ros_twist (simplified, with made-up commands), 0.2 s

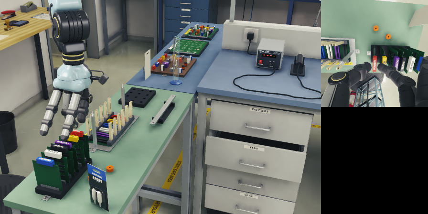R 390 -435 905, -4 -5 -100, -65 -75 7, 14, tips 0 -20 176, 30 117 164, 0 18 178, -30 124 157. Camera 258 -1472 1470, 32 83 -46, 93 -36 0

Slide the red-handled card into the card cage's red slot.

twist: {linear: {x: -0.003, y: -0.005, z: -0.023}, angular: {x: 0.00, y: 0.00, z: 0.00}}
gripper: {position: 0.015}
thumb: {thumb_x: 0.000, thumb_y: 0.000, thumb_z: 0.000}
index: {index_x: 0.000, index_y: 0.000, index_z: 0.000}
middle: {middle_x: 0.000, middle_y: 0.000, middle_z: 0.000}
ring: {ring_x: 0.000, ring_y: 0.000, ring_z: 0.000}
